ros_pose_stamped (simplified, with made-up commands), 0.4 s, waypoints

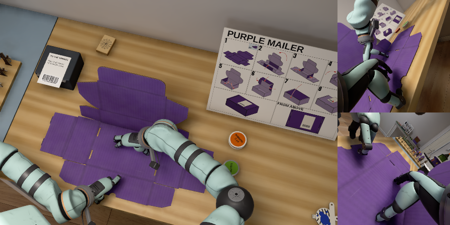R 493 -17 13, 1 3 -100, 4 100 3, 81, tips 13 -10 103, 18 89 104, 3 91 105. L 347 11 13, 12 -6 -99, -87 47 -14, 30, tips 13 -10 91, 13 -69 92, 5 -36 62. Base. Camera 92 -256 1346, 38 11 -92, 25 -97 -1
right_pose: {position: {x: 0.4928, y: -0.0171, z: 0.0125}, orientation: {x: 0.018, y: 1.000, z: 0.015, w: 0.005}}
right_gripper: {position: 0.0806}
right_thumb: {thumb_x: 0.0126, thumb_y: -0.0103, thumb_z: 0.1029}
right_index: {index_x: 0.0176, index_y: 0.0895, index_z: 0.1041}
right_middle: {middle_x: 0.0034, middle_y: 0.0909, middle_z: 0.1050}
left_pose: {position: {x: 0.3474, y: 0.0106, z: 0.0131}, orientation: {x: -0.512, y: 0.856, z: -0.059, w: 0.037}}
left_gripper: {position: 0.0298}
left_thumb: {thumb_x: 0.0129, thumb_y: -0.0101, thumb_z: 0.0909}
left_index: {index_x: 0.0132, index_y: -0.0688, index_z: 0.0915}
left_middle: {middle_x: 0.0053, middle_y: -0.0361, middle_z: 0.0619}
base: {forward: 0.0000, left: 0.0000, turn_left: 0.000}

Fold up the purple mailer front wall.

right_pose: {position: {x: 0.4926, y: -0.0174, z: 0.0019}, orientation: {x: 0.019, y: 1.000, z: 0.007, w: 0.001}}
right_gripper: {position: 0.0726}
right_thumb: {thumb_x: 0.0137, thumb_y: -0.0058, thumb_z: 0.1029}
right_index: {index_x: 0.0177, index_y: 0.0895, index_z: 0.1043}
right_middle: {middle_x: 0.0019, middle_y: 0.0879, middle_z: 0.1065}
left_pose: {position: {x: 0.3521, y: 0.0099, z: 0.0000}, orientation: {x: -0.512, y: 0.856, z: -0.053, w: 0.031}}
left_gripper: {position: 0.0296}
left_thumb: {thumb_x: 0.0133, thumb_y: -0.0100, thumb_z: 0.0908}
left_index: {index_x: 0.0131, index_y: -0.0692, index_z: 0.0914}
left_middle: {middle_x: 0.0054, middle_y: -0.0361, middle_z: 0.0620}
